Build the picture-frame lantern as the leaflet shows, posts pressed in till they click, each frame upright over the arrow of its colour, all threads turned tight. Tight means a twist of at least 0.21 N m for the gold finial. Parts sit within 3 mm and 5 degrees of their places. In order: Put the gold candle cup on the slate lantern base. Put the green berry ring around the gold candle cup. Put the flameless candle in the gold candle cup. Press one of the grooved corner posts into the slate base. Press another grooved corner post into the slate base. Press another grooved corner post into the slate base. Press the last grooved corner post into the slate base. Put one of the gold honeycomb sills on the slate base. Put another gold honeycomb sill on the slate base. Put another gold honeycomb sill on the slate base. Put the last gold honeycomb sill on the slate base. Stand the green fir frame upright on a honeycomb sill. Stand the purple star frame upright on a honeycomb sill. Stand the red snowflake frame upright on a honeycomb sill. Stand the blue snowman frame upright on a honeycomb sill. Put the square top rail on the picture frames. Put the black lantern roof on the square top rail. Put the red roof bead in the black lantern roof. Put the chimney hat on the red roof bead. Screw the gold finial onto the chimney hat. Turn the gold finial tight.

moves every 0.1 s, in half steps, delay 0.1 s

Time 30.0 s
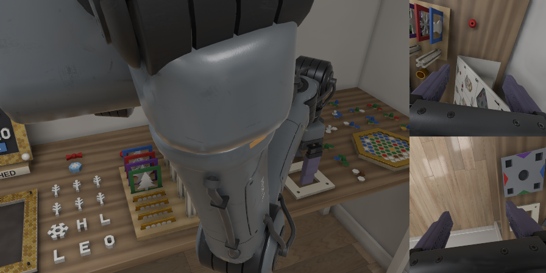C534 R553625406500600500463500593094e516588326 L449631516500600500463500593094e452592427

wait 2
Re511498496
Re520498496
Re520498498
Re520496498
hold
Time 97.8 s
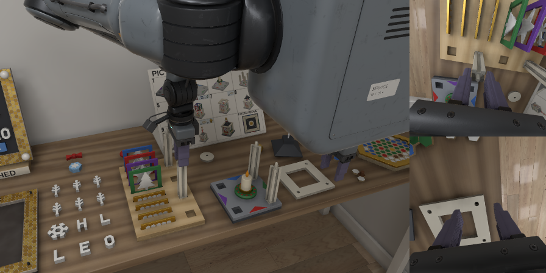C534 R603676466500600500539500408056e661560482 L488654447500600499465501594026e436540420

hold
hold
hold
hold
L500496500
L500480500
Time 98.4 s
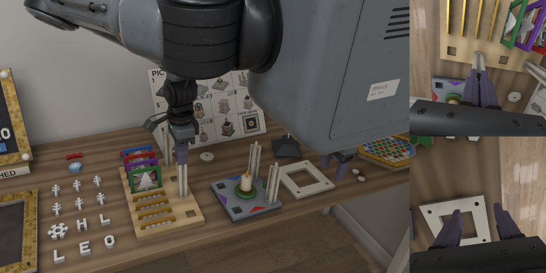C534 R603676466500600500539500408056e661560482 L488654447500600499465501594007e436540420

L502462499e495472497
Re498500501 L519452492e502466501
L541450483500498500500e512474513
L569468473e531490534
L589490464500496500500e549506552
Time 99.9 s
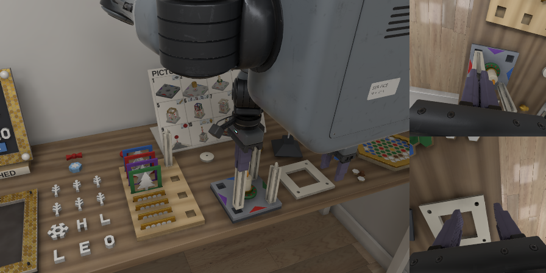C534 R603676466500600500539500408056e661560482 L528646431500600500461500592007e463543441

hold
hold
L499508502500498500500
L499514502
L500516500500498500500
L500514500
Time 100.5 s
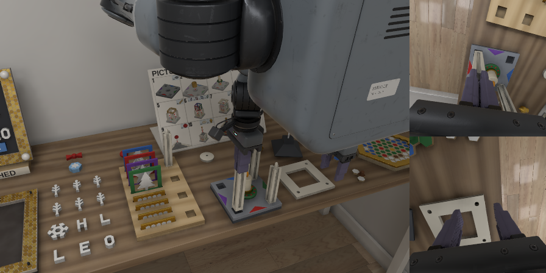C534 R603676466500600500539500408056e661560482 L528648432500600500460500592007e463544441

L500514500
L500516500
L500520500
L500520500
L500518500
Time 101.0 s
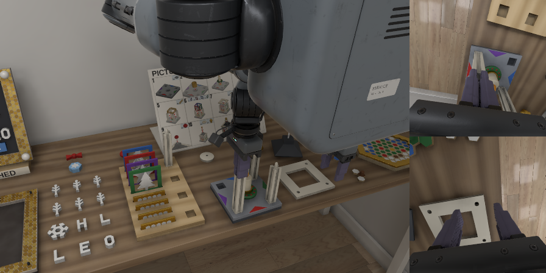C534 R603676466500600500539500408056e661560482 L528652432500600500459500591007e464548441

L500522500
L500522500
hold
hold
L500512500
L498502501500500500513
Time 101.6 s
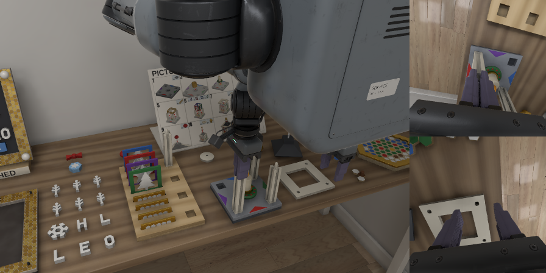C534 R603677466500600500539500408056e661560482 L528653432500600500460500591007e464548441

L498500501
hold
hold
hold
hold
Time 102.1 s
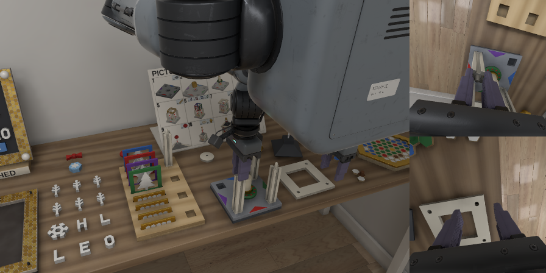C534 R603676466500600500539500408056e661560482 L528653432500600500460500591020e463548441

L502496499
L502482499
L499468502500500500506
L485456513e486460496
L471450528e471448488
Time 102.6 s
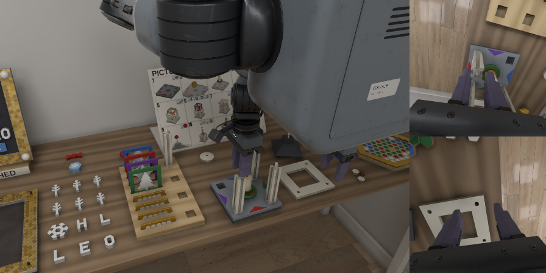C534 R603676465500600500539500408056e661560482 L527646433500600500460500591026e462543441

L450468549500502500500e451458475
L434492564e443474470
L428502572500502500500e448480466
L427502575
L426502573500502500500
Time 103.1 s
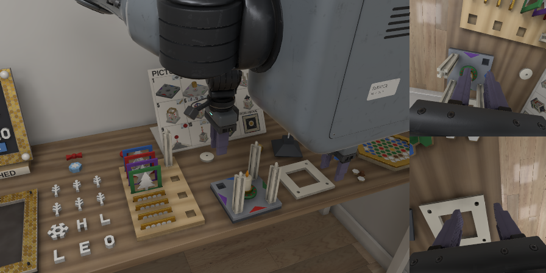C534 R603676466500600500539500408056e661560482 L509642450500600500461500592026e448535432

L426502573
L426502573500502500500e480486483
L426502573
L428502572502502501500
L433502567
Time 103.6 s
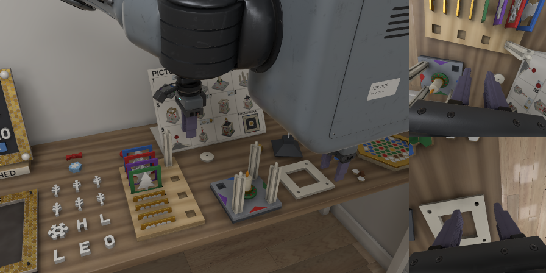C534 R603676466500600500539500408056e661560482 L488643470500600500463500593026e443533428

L440502558500502500500
L449502551
L457504543e509498508
L466506533
L481510520
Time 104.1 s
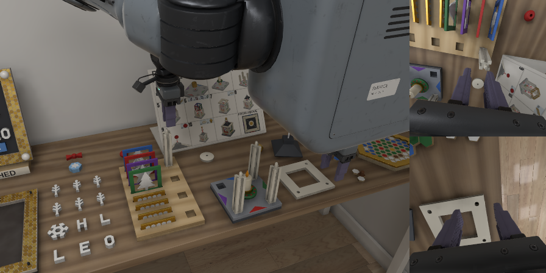C534 R603676466500600500539500408056e661560482 L474644483500600500464501593026e445533429

L492514509
L499510502
L500504500
hold
hold
L500516500500502500500
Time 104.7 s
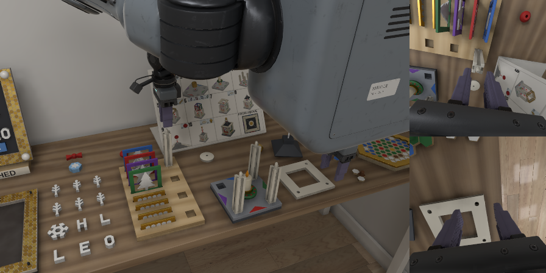C534 R603676466500600500539500408056e661560482 L473646484500600500464500593026e445535430

L498530501
L500532500500502500500
L500526500
L500520500
L500512500
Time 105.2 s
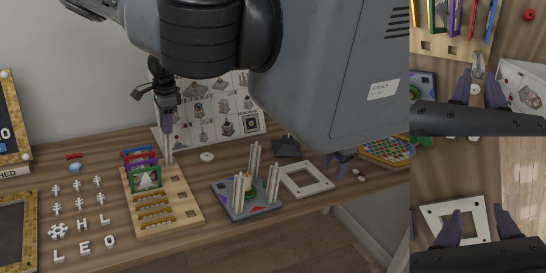C534 R603676466500600500539500408056e661560482 L473653484500600499465501594026e447540431

hold
hold
L500500500500500500474
hold
hold
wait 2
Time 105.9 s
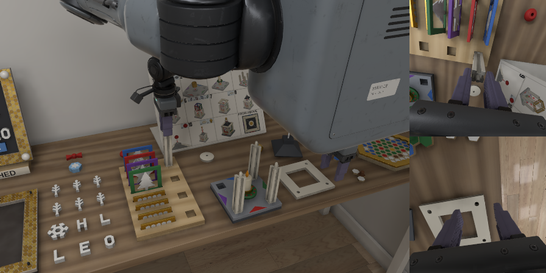C534 R603676466500600500539500408056e661560482 L473654484500600500465500594012e447540431

hold
L500496500
L500480500
L504462499
L514450491
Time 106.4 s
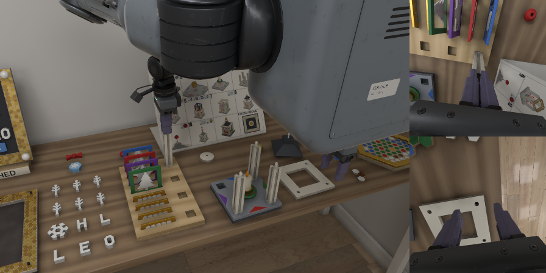C534 R603676465500600500539500408056e661560482 L473651484500600500465500594007e446537430

L533452477500498500500e494462494
L557470462
L578490449500498500500
L587500444
L587500444500496500500
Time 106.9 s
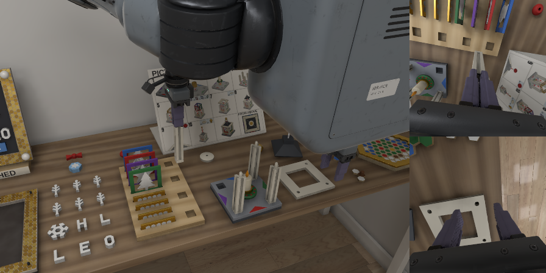C534 R603676466500600500539500408056e661560482 L488642475500600501464499593007e446533430

L584500445
L580500448e530508522
L571500453498498499500e530504522
L561502460e531510520
L548506466500498500500e526510517
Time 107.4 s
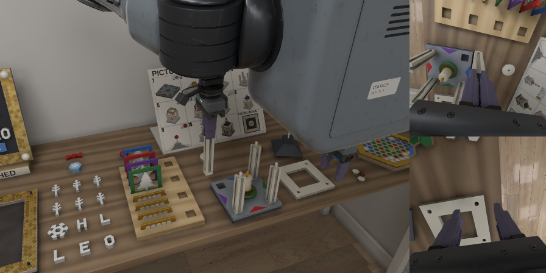C534 R603676466500600500539500408056e661560482 L508642462500600500461500592007e452535435

L537510476
L521516487
L507518496
L500512500
hold
